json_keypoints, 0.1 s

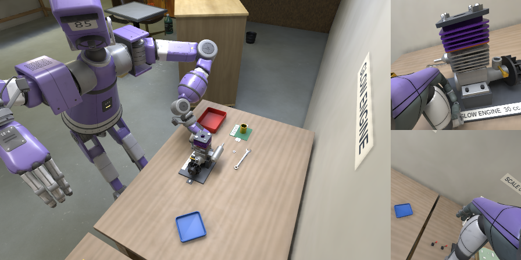R 447 -381 385, 0 0 -100, 100 0 0, 96, tips 15 -12 123, 21 106 124, 4 106 125, -13 107 122. L 453 145 9, 13 -28 -95, -91 -41 0, 0, tips 18 -35 106, 19 -56 108, 7 -44 64, -10 -43 57. Base. Camera 876 -425 796, -46 58 -68, 79 61 -1
{"right": {"points": [447.0, -381.2, 504.9, 389.2, -381.2, 384.8, 505.2, -381.2, 385.0], "thumb": [14.9, -12.0, 123.1], "index": [21.1, 105.6, 124.2], "middle": [3.9, 106.3, 125.3], "ring": [-12.5, 106.7, 121.6]}, "left": {"points": [437.3, 178.0, 122.9, 443.5, 140.3, 8.6, 461.9, 148.7, 8.7], "thumb": [18.0, -34.7, 106.1], "index": [18.6, -55.5, 108.1], "middle": [6.6, -44.2, 64.4], "ring": [-10.0, -42.9, 57.1]}, "base": [0.0, 0.0, 0.000]}

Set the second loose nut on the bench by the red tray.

{"right": {"points": [446.9, -381.1, 504.8, 389.0, -381.1, 384.7, 505.0, -381.2, 384.8]}, "left": {"points": [436.1, 179.1, 126.1, 442.3, 141.4, 11.9, 460.6, 149.7, 12.0], "thumb": [18.0, -38.2, 105.0], "index": [19.7, -52.5, 106.1], "middle": [6.5, -44.1, 64.2], "ring": [-10.0, -42.8, 56.9]}, "base": [0.0, 0.2, 0.000]}
